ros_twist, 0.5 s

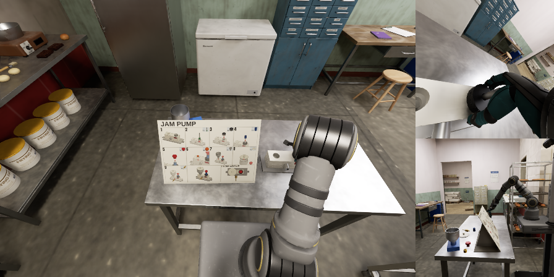R 483 -247 892, -2 0 -100, 77 -63 -2, 61, tips 12 2 104, 20 75 105, 5 76 106. Base. Head 2 50. Camera 17 161 1546, 64 2 -77, 3 -100 0

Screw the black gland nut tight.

twist: {linear: {x: 0.001, y: -0.001, z: 0.005}, angular: {x: 0.00, y: -0.01, z: 1.59}}
gripper: {position: 0.061}
thumb: {thumb_x: 0.000, thumb_y: 0.000, thumb_z: 0.000}
index: {index_x: 0.000, index_y: 0.000, index_z: 0.000}
middle: {middle_x: 0.000, middle_y: 0.000, middle_z: 0.000}
cmd_vel: {linear: {x: 0.000, y: 0.000}, angular: {z: 0.000}}
head: {pan: 0.00, tilt: 0.00}
